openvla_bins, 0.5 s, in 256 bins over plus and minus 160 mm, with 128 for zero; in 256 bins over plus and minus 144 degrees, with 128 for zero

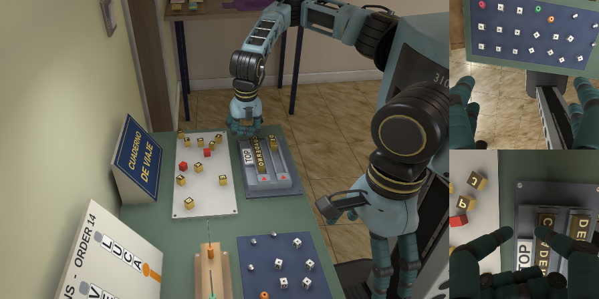R 59 -40 950, 3 74 67, 99 -11 8, 24, tips 18 -20 131, 19 20 131, -19 -19 81, -19 12 105. L 201 145 477, 3 79 62, -21 -60 77, 112, tips 19 66 131, 19 -66 131, -19 -66 131, -19 66 131. Base. Camera 1504, -3 -79 -62

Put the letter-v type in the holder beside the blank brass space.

47 131 157 125 126 125 55 128 128 128 128 128 128 128 128 128 128 128 128 128 128 128 128 128 128 255 128 128 128 128 128 128 128 128 128 128 128 128 128 128 128
